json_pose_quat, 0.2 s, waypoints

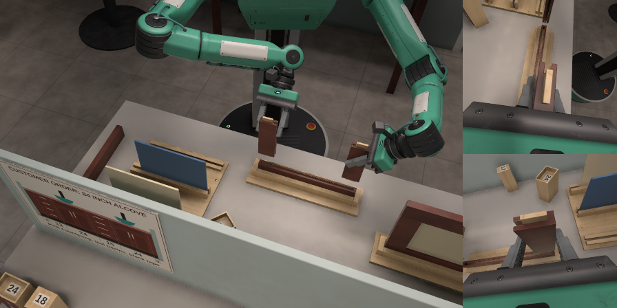R 602 -69 208, 72 -26 -65, -35 -94 -2, 49. L 692 153 192, -25 -65 -72, -94 35 0, 19. Base. Camera 1449 -151 1177, -62 -2 -79, -1 100 -1
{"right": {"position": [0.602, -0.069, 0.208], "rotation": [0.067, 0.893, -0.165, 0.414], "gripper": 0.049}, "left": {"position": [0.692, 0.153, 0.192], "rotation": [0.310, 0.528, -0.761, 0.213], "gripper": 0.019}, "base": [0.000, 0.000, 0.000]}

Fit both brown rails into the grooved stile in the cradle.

{"right": {"position": [0.601, -0.069, 0.205], "rotation": [0.070, 0.891, -0.166, 0.416], "gripper": 0.039}, "left": {"position": [0.692, 0.153, 0.193], "gripper": 0.000}}
